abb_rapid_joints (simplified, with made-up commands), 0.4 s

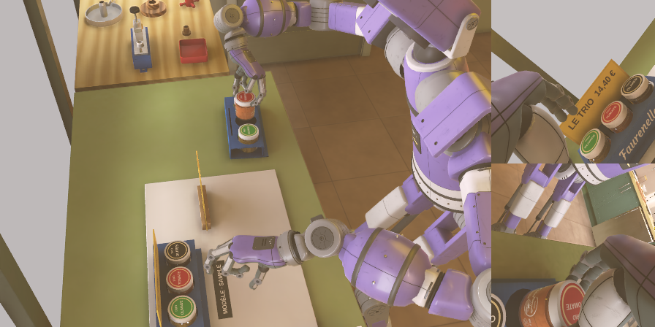R joints 53 64 -25 92 111 -100 -124, 405 -318 130, 26 27 -93, -71 70 0, 50, tips 15 13 124, 24 78 125, 6 78 125, -10 43 56. L joints 55 76 -45 124 28 -41 41, 520 277 169, 42 7 -91, -86 35 -37, 76, tips 15 -1 125, 24 -92 125, 6 -93 126, -10 -40 66. Torso joints 457. Base. Camera 584 834 1069, -11 -69 -72, -99 15 1
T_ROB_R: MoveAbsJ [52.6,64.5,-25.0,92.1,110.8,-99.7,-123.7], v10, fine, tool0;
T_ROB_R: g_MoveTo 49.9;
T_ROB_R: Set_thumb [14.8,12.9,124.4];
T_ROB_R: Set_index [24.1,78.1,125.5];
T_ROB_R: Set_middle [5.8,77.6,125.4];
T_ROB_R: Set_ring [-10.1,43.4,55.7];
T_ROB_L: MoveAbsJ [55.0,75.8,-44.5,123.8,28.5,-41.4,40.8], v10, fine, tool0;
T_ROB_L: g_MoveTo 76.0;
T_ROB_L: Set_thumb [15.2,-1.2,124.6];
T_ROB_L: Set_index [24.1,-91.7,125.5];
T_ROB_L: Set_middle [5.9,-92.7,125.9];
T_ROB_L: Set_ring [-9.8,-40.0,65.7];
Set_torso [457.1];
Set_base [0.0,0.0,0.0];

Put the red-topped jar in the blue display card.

T_ROB_R: MoveAbsJ [52.1,64.7,-26.8,91.1,110.4,-99.0,-126.1], v40, fine, tool0;
T_ROB_R: g_MoveTo 35.0;
T_ROB_R: Set_thumb [16.3,40.4,118.9];
T_ROB_R: Set_index [22.1,63.7,123.0];
T_ROB_R: Set_middle [5.9,63.1,120.9];
T_ROB_R: Set_ring [-10.1,42.8,56.0];
T_ROB_L: MoveAbsJ [55.0,75.8,-44.4,124.0,28.5,-41.5,40.9], v10, fine, tool0;
T_ROB_L: g_MoveTo 76.3;
T_ROB_L: Set_thumb [15.3,-0.5,124.5];
T_ROB_L: Set_index [24.1,-91.9,125.5];
T_ROB_L: Set_middle [5.8,-92.9,125.9];
T_ROB_L: Set_ring [-9.8,-40.1,65.0];
Set_base [-0.1,0.0,0.0];
